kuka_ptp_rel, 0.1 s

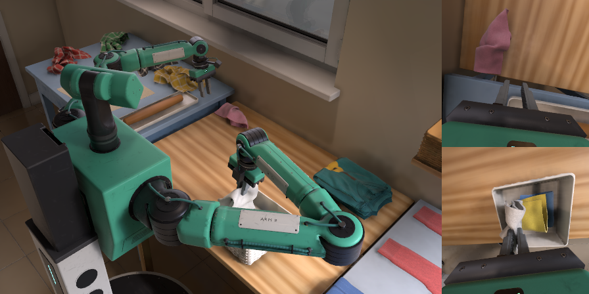R joints 97 59 -86 137 -79 86 -101, 384 -192 164, -1 15 -99, 0 -99 -15, 9. L joints 92 45 -89 68 100 -88 -66, 721 358 136, 1 -18 -98, -100 -3 0, 26. Torso joints 515. Base. Camera -336 -861 1114, 54 57 -62, 73 -69 0

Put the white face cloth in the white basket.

R: PTP_REL {A1 -1.03, A2 1.66, A3 -0.16, A4 0.18, A5 -0.87, A6 -1.08, A7 -1.57}
R: GRIP(5.9)
